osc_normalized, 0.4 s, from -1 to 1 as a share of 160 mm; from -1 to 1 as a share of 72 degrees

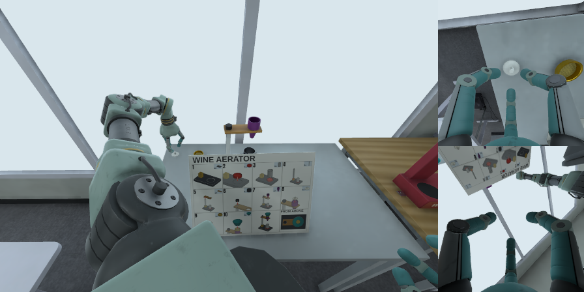R 371 -25 304, 0 100 0, -61 0 79, 60, tips 0 -38 146, 33 19 146, -33 19 147. L 247 779 20, 0 0 -100, 99 -15 0, 41, tips 0 27 147, 25 -15 147, -25 -14 147. Base. Head 56 40. Camera 71 73 606, 42 63 -65, 83 -55 0

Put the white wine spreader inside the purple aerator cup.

[0.000, 0.000, 0.000, 0.000, 0.000, 0.000, 0.16, 0.000, 0.000, 0.000, 0.000, 0.000, 0.000, 0.000, 0.000, 0.000, 0.000, -0.003, -0.055, 0.000, 0.000, 0.000, 0.62, 0.000, -0.034, -0.017, -0.044, 0.025, -0.020, 0.049, 0.029, -0.019, 0.000, 0.000, 0.000, 0.000, 0.000]
